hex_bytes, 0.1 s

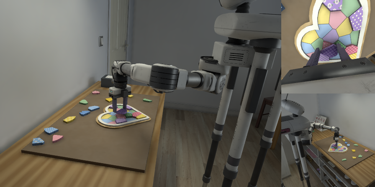R -79 443 1001, 1 100 0, 73 -1 69, 55. Base. Camera 1332, 2 33 94, 100 -7 0

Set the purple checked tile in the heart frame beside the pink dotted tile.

8708388267F98037438C2800800800
